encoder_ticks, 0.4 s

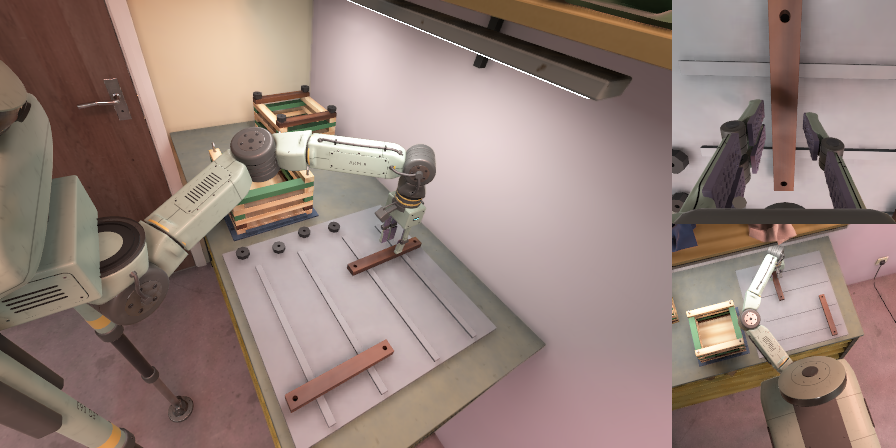R joints -32 108 92 73 -108 -94 -42, 827 -58 76, 0 1 -100, 1 -100 -1, 38. Torso joints 618. Base. Camera 357 -448 674, 41 59 -69, 87 -49 10
1683,3278,3090,2878,824,979,1573,38,618,0,0,2048

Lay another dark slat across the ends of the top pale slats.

1681,3273,3091,2883,829,983,1571,38,618,0,0,2048
